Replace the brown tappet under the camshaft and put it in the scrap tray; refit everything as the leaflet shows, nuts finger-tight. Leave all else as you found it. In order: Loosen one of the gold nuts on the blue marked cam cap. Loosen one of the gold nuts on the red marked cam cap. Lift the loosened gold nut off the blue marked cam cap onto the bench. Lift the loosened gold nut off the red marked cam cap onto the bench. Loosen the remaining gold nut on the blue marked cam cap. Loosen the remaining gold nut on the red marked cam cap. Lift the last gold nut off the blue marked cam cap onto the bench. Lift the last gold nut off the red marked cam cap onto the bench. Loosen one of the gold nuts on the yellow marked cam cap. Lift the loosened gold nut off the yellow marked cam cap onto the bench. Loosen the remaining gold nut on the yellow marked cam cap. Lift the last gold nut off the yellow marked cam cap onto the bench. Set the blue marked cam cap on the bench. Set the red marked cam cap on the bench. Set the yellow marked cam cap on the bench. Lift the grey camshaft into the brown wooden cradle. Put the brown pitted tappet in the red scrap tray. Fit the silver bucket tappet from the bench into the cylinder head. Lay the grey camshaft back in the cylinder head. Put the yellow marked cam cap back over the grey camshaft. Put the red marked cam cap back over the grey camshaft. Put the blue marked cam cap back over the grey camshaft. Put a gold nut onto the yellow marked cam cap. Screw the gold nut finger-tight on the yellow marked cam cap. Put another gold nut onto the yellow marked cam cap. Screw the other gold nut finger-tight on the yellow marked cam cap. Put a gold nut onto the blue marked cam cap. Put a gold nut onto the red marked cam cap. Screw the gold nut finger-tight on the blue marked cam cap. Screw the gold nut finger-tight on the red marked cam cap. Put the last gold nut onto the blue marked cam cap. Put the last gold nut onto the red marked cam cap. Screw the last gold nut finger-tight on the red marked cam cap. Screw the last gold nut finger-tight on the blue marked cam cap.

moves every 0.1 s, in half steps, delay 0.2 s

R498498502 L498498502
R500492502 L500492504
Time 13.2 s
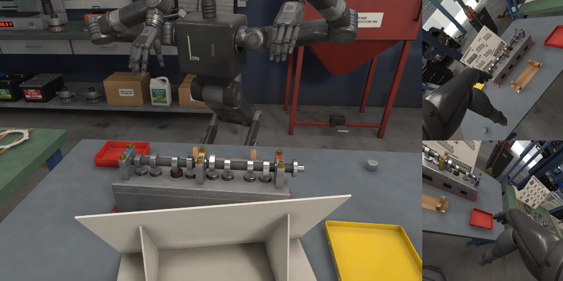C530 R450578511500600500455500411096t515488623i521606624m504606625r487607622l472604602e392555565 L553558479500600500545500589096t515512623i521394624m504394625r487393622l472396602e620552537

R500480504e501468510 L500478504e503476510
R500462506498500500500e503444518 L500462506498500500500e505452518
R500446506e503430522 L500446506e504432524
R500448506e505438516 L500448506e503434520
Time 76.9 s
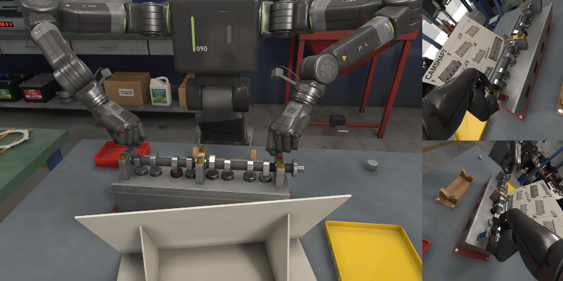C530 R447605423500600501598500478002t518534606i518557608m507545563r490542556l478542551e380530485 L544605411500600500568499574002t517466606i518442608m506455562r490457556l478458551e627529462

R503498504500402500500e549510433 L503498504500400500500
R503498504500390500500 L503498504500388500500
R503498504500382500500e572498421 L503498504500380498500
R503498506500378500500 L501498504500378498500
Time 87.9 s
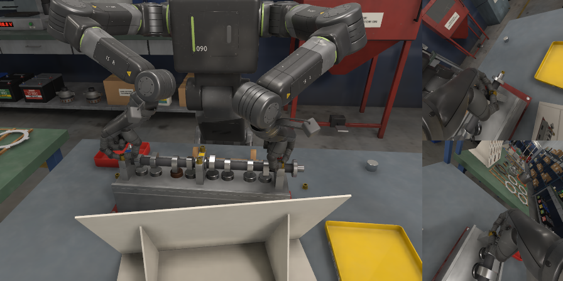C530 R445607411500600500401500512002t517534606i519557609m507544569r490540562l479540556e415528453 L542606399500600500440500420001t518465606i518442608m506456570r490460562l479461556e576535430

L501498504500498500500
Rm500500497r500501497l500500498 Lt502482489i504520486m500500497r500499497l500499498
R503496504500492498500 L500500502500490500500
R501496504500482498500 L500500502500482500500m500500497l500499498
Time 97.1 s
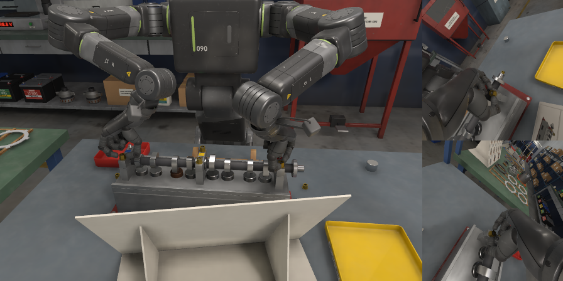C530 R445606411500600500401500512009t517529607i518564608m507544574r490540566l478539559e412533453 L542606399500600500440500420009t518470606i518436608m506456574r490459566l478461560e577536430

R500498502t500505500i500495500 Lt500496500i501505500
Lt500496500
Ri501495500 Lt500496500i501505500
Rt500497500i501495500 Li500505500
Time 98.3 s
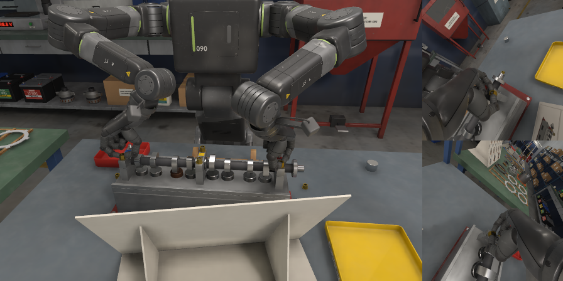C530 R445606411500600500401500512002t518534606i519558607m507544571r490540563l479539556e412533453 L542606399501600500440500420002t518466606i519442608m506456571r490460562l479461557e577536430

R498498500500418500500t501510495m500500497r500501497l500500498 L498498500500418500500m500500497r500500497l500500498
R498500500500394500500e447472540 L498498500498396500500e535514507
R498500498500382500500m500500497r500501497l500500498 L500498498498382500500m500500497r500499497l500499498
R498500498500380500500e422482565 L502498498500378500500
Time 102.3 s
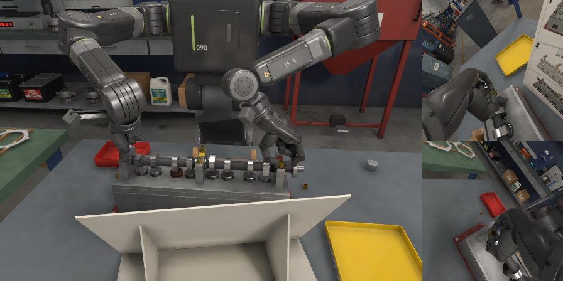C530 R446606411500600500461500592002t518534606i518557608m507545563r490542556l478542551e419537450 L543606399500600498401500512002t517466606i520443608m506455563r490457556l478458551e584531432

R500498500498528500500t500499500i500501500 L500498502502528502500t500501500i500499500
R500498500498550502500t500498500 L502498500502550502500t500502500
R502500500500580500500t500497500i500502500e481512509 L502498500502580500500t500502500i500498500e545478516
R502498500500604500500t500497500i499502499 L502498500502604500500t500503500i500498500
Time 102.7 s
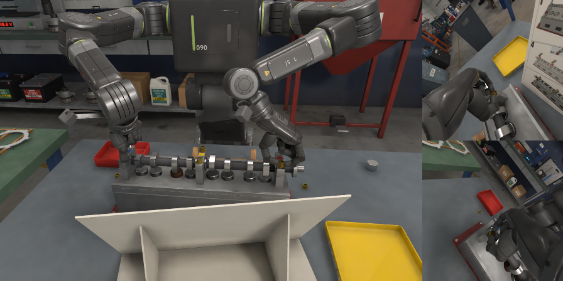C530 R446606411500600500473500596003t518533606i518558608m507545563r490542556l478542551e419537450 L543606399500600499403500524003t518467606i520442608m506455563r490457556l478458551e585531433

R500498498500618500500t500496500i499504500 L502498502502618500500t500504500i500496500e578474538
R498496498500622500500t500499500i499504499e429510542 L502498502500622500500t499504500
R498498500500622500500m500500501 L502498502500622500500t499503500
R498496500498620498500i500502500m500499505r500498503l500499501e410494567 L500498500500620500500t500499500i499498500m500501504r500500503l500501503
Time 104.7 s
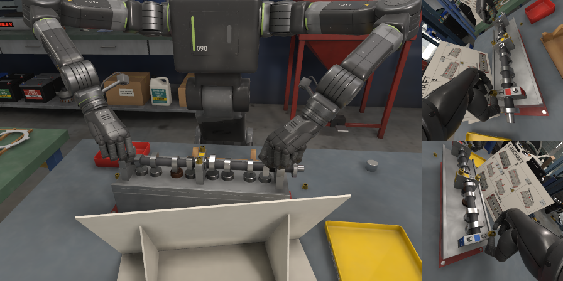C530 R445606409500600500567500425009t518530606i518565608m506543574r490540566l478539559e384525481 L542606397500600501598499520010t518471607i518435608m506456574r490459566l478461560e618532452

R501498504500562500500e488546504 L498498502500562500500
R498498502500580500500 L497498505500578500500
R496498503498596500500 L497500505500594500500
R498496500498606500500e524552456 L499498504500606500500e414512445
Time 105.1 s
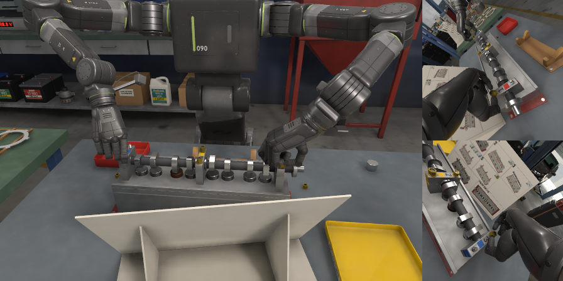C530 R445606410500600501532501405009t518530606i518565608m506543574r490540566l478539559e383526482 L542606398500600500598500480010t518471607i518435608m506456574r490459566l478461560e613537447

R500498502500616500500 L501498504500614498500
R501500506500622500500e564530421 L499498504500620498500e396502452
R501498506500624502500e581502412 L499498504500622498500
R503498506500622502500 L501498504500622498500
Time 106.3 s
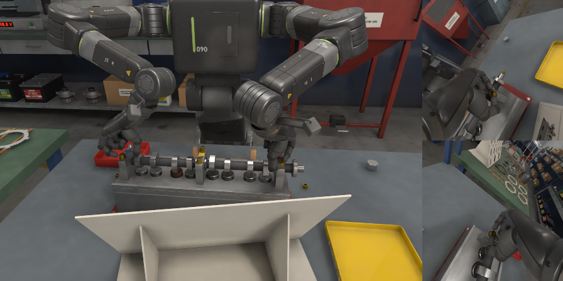C530 R445606411500600500401500512009t518530606i518565608m506543574r490540566l478539559e412532453 L542606399500600500440500420010t518471607i518435608m506456574r490459566l478461560e577537430

hold
Rt500505500i501495500 Lt500495500i500506500
hold
Ri500495500
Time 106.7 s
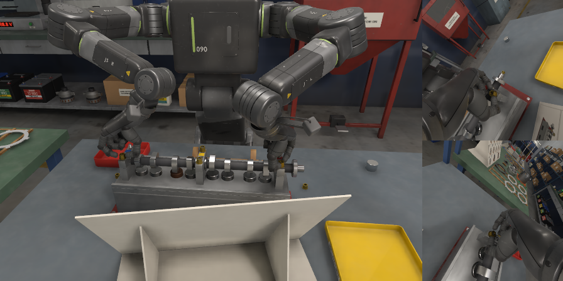C530 R445606411500600500401500512009t518530606i518565608m506543574r490540566l478539559e412532453 L542606399500600500440500420010t518471607i518436608m506456574r490459566l478461560e577537430

Rt500498500i500495500 Lt500502500i501506500
Rt500497500i500495500 Li501506499
Rt500499499i500498499 Lt500501499i500501499
Rt500505497i501495496m500500498r500500498l501501498 Lt501496498i501504497m500500499r500500499l500500499
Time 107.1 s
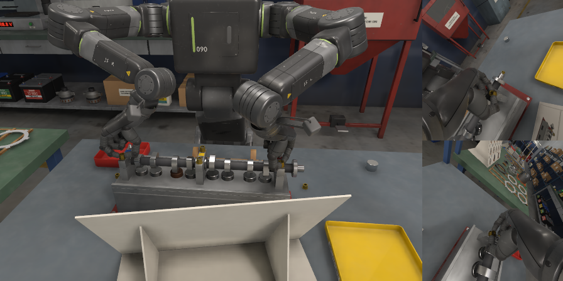C530 R445606411500600500401500512003t518533607i518559609m506543574r490540566l478539559e413532453 L542606399500600500440500420004t517468607i518442609m507456574r490459566l478461560e577537430

Rt501509496i502492494m500500497r500500497 Lt501491496i502507495m500500497r500500497l501500497
Rm500500497l501500497 Lt501490495i502510493
Rt501509497i502491496m500500497r500500497l500500498 Lm500500497r500500497
R500498502500486500500m500500497r500500497l500500498 L500496500500488500500t501490496i502512493m500500497r500500497l501499497
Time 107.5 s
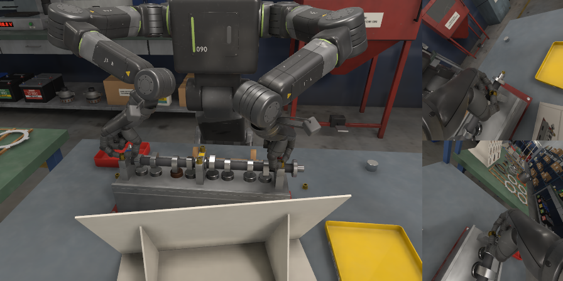C530 R445606411500600500401500512002t518534605i519558607m506543572r491540564l479540558e412532453 L542606399500600500440500420002t518467606i519443608m507456572r490459564l479461558e577537430

R500498502500462500500t501509496i501490495m500500497l500500498 L498496500500464500500m500500497
R498498500500432500500i501489494m500500497r499500497l501501498e470476520 L500496500500432500500m500500497r500500497e510512501
R498498500500404500500t501510495m500500497l500501498 L500498498498402500500m500500497r500500497l500500498
R498498500498386500500m500500497r500500497l500501498e438472547 L502498498500384500500e548514512
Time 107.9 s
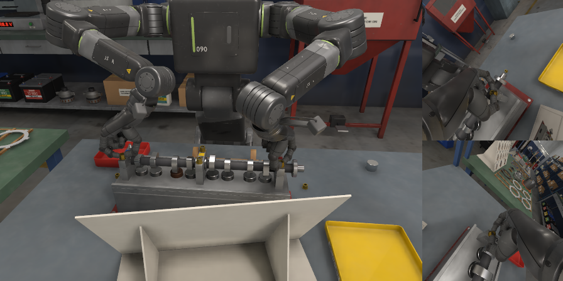C530 R445606411500600500400500496001t518534606i518558608m506543569r491540561l479540555e411532454 L541606399500600500453500412001t518466606i524444608m507456569r490459561l479460555e577537430

R498498498498380500500m500500497r500501497l500500498 L502498498500378500500i496511493m500500497r500499497l500500498
R498498498500380500500e423484569 L502498498500378500500e585506529
R500498498500378500500m500501498l500501498 L504498497500376500500t503490495i495511493m500500497l500499499
R500498498500380500500e430496578 L504498499500378502500e601494545
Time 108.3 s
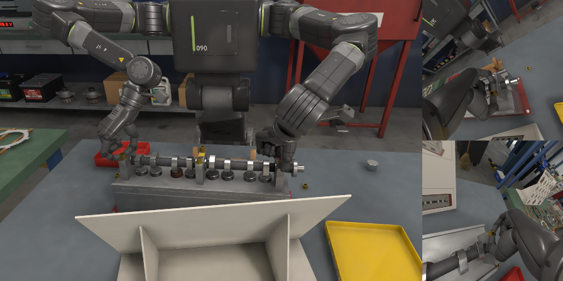C530 R444606410500600500431500428001t517534606i518558608m506543565r490541558l479540552e400527462 L541606398501600500528500404001t516466606i526445608m507456565r490459558l479460552e586540432

R500498500500386498500r500501499 L504498499500384502500t505490494i494511493m500499498r499499499l500499499
R502500500500398498500e468484549 L504498501500396502500
R502500500500422498500e489472526 L504498501500418502500
R502498500500440500500m500501499r499501499 L504498499500438502500i500511493r500499499l500499500
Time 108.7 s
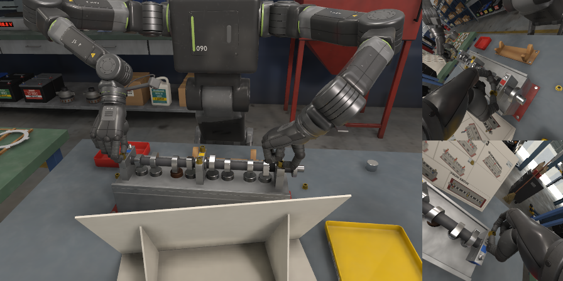C530 R444606410500600501504501400002t517534606i518558608m506544563r490542557l478542551e386525477 L542606398501600500588499453001t518466606i523444609m507456563r490458557l479459551e604539440

R502500502500450500500 L502498500500448500500e534484528
R500500502500452500500 L502498502498452500500
R500498500500452500500e500500500 L503498504498452500500
R500498500498450500500 L503498504500450500500
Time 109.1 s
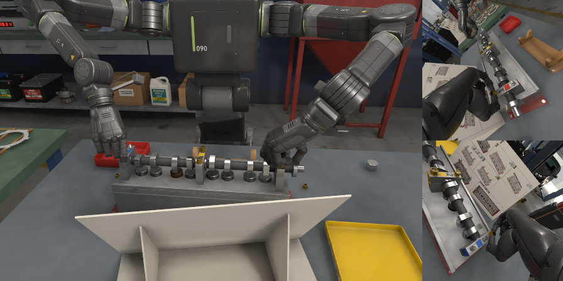C530 R444606410500600501545501411002t517534606i518558608m506545563r490542556l478542551e385520480 L542606397501600501600500494002t520466606i521443609m507455562r490457556l478458551e614537447

R502498500498450500500 L503498504500448500500e515470518
R502498500500448500500 L503498504500448500500
R502498500500448500500 L503498504500448500500e501450510
R502498500500446500500 L503498504500448498500
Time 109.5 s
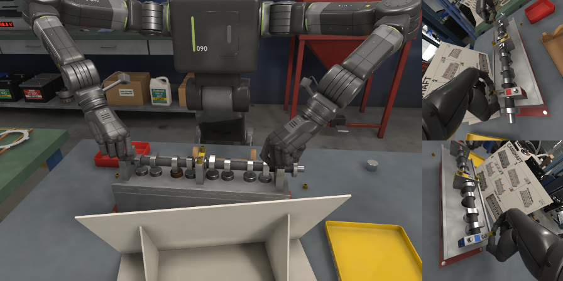C530 R445606409500600500572500430002t517534606i518558608m506545562r489543556l478542551e384523481 L542606397500600500596500529002t520466606i521443609m507455562r490457556l478458551e618533452

R502498502500446500500 L503498504500448498500e488450502
R502498502500446498500 L503498506500448500500e494474503
R502498502500446498500 L501500506502448500500e505504503
R502498502498442500500 L501500506502444498500e512532502
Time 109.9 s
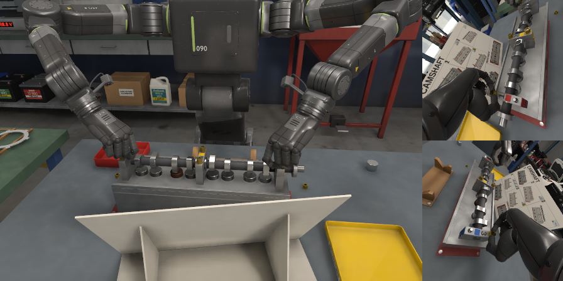C530 R445606409500600501592500461002t518534606i518558608m506545562r489543556l478542551e383532479 L543606397500600500580500561002t520466606i521443609m507455562r490457556l478458551e618524453

R502498502498432502500 L501500506500432498500e512554498
R504498501500418502500 L503500506500418498500
R504498501500406502500e560518435 L503498506500406500500
R503498504500394500500 L501498504500394498500
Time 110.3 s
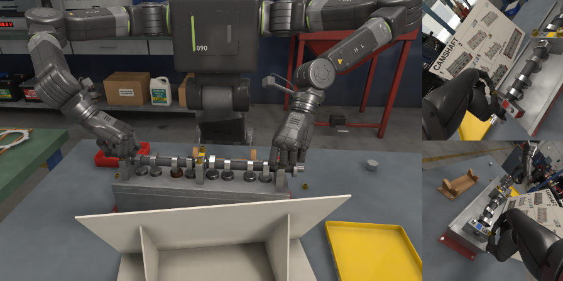C530 R445606409500600500600500502002t518534606i518557608m506545562r489543556l478542551e387537473 L543606398500600501548500588002t519466606i521443609m507455562r490457556l478458551e620528454

R503498504500384500500e587506425 L501498506500384498500
R503498504500378502500 L501498506500378498500
R503498504500376502500 L499498504500376498500
R501498506500378502500e580494453 L499498504500378498500e403516441
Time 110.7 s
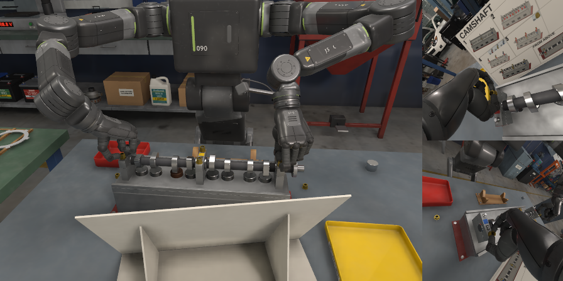C530 R446606410501600500573500569002t518534606i518558608m506545562r489543556l478542551e400540461 L543606398498600500477499597002t519466606i521443609m507455562r490457556l478458551e612532447

R501498506501376504500 L499498504502376498500
R499498504499376504500e551478475 L497498505502376498500e406500460
R499498504501394504500 L497498505502392498500e417482471
R500498502500436502500 L498496502502436498500
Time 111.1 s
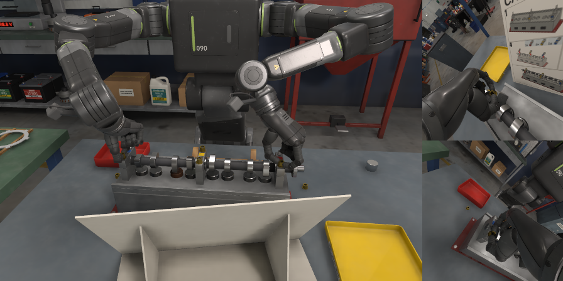C530 R446606410501600500498500600002t518534606i518557608m506545562r489543556l478542551e415539451 L543606399499600499413499548002t519466606i521443608m507455562r490457556l478458551e595535436

R500498502
hold
hold
R500498502498504502500t500506497i501494497 L500498500500504500500t501494497i499508495
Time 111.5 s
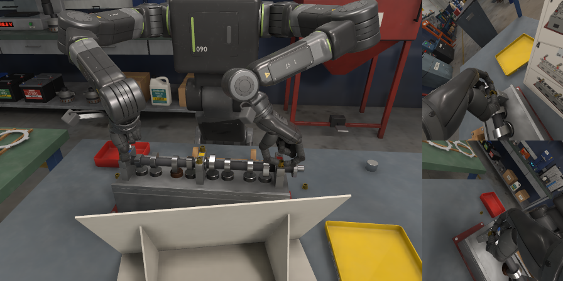C530 R446606411501600500461500592002t518534606i518557608m506545562r489543556l478542551e419537450 L543606399500600499401500512002t519466606i521443608m507455562r490457556l478458551e585533432

R500498502498510502500t500501500i500499500 L500498500500510500500t500499499i499501499
R500498500500528500500t500499500i500501500 L500498500502528500500t500501500i500499500
R502498500500550500500t500498500i500502500 L502498500502550500500t500502500i501499500e521480509
R502500500500580500500t500497500i500502499 L504498499500580500500t500503500i501498500
R502500500500606500500t500497500i499502500e466512517 L502496500500606500500t500503501i501498500
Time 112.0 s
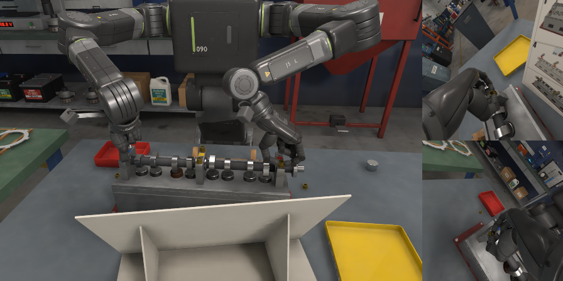C530 R446605411500600500469500595003t518533606i518558609m506545562r489543556l478542551e419537450 L543606399500600499402500520003t519466606i520442608m507455562r490457556l478458551e586533433

R500498500500620500500t500497500i499503500 L502498502500620500500t500505501i500494500m500501503r500501502l500501502
R498496498500620500500t500499500i499503500 L502498502500622500500t498504500i498495499m500501506r500501504e589484548
R498498500500620500500i500503500m500499502r500499502l500499501e419504554 L502498500500620500500t498502499m500500507l501502506
R498498500500622500500m500498507r500499504l500499504 L500496500500622500500t499498499m500500506r500501506l500501503
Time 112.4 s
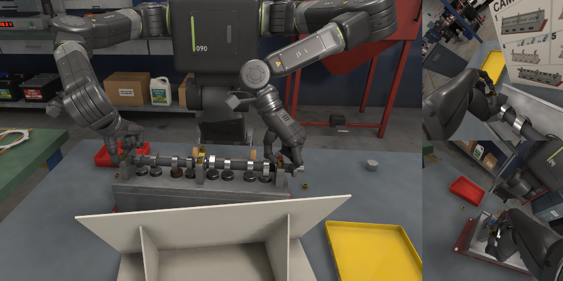C530 R446606410500600500533500594008t518530606i518561608m506545562r489543556l478542551e412540453 L543606398500600500434500575008t519470607i521439609m507455563r490457556l478458551e597528438

R498496500498620498500m500498507l500499503e413488572 L498496500500620500500i498500500m500500506e581500562
R496496501498614498500m500499507r500499506l501499505 L498498500500616502500t500498500r500501505l501501503e557486551
R496496501498594498500m500500505 L500498498498596502500m500500503r500501503
R498498502498572498500m500501504r500500504l500500503 L500496498498572502500r500500502l501501503e513474518
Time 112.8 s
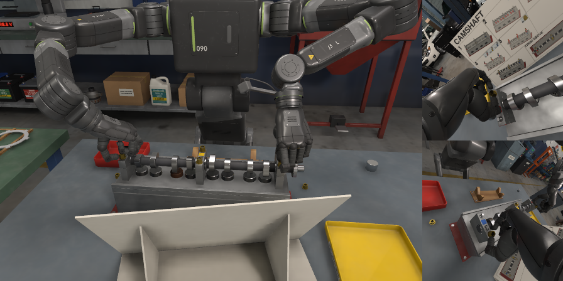C530 R446606409499600501592501540009t518530606i518564608m506543568r490541559l478541554e396540464 L543606398501600501511499599010t518471606i519435608m507456571r490459563l478460556e614527449

R498500502500558498500r500500502l500500502 L500498500500558502500r500500501
R498498502500552498500i500500499r500500502 L500496498500552502500l500500501
R498496502498552500500m500500501l501500501 L500498498500552502500e502508500
R498498502498554500500l501500501e485470526 L500498498498552500500e504512499
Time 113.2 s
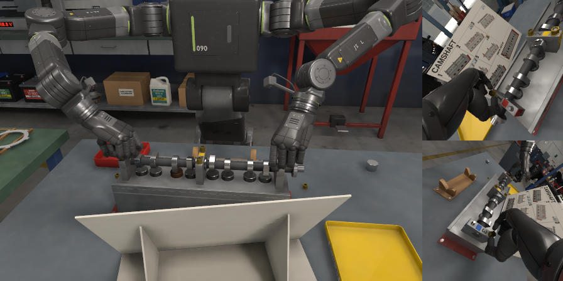C530 R445606409500600501600500490009t518530606i518564608m506543573r490541564l478540557e386537475 L543606398501600501558499581009t518470606i518436608m507456574r490460566l479461559e618522453

R498498502500554500500r500500501 L500498502500554500500e512548498
R498498502500554500500 L500496502500556500500
R500496502500556500500l500499501 L501500504500556500500
R501498504500554500500 L498500502498556500500
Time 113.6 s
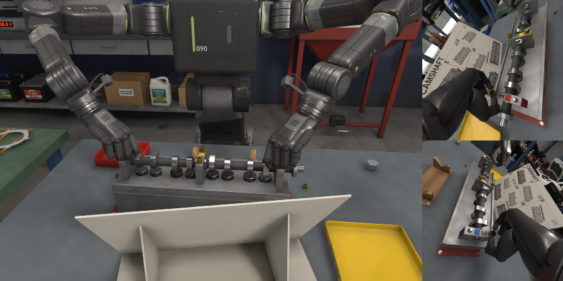C530 R445606409500600500589500455009t518530606i518564607m506544574r490541565l479540559e383531480 L542606397500600500583500556009t518470606i518436608m507456574r490460566l479461559e618525453

R501498504500552500500e510456501 L498498502500554502500e483526482
R499498504500552500500e504482501 L498496502500554502500
R501498504500554500500e491514507 L496496503500554500500
R498498502500560500500e487540506 L496498503500558500500
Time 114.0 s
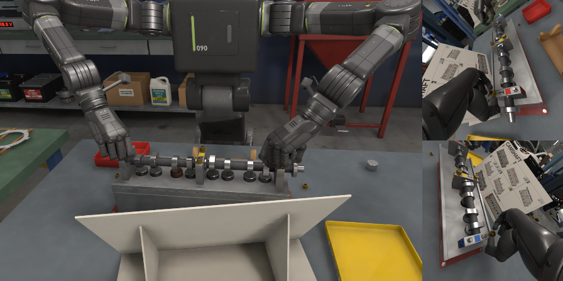C530 R445606409500600500564500423009t518530606i518564607m506544574r490541566l478539560e384522481 L542606397500600501598500517009t518470606i518436608m507456574r490460566l479461559e618534451

R498500502500574500500e490562497 L498498502500574500500
R496498501500586500500e500566484 L499500504500586500500
R498494502498602500500 L498498502498600500500
R499498504498614500500 L499500504500612500500
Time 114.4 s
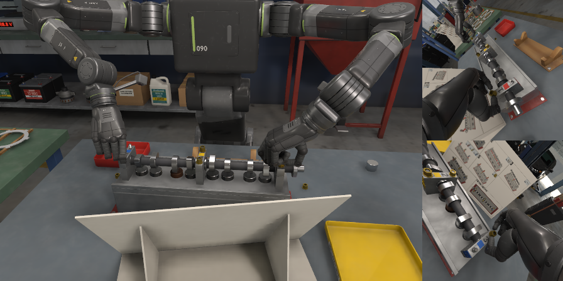C530 R444606410500600501528501404009t518530606i518564607m506544574r490541566l478539560e382528482 L542606398500600501597500476009t518470606i518436608m507456574r490460566l479461559e611537445

R503496504498622502500 L499498504500620498500e396504450
R503498504500622502500e577504413 L499498506500620498500
R503498506502622502500e585502416 L501498504498624498500
R503498506502622502500 L503498506500622498500
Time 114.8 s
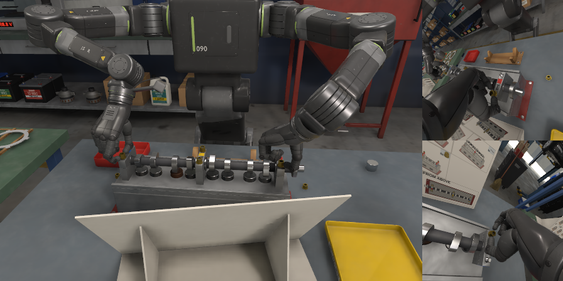C530 R444606410501600500456500410009t518530606i518564607m506544574r490541566l478539560e389535472 L541606398500600500556500417009t518470606i518436608m507456574r490460566l479461559e595540436

R505498505502624502500e584504436 L503496506500624498500e437488484
R505500507502622502500e585476444 L503498504498622498500
R505496505502588502500e564466463 L504498501498588498500
R503494504500546500500 L502496502500546498500
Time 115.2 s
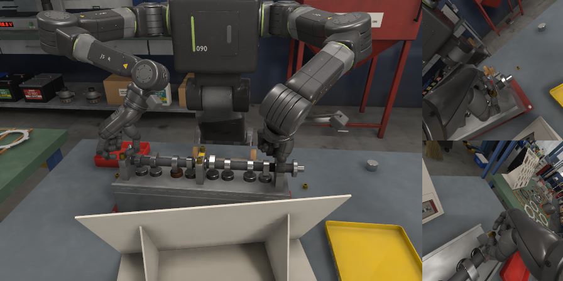C530 R444606410501600499407500462009t518530606i518564607m506544574r490541566l478539560e404537458 L541606399499600500487500401009t518470606i518436608m507456574r490460566l479461559e580539431

L503498504500512498500
R500498502
hold
Rt500504500i500497500 Lt500496500i501504500
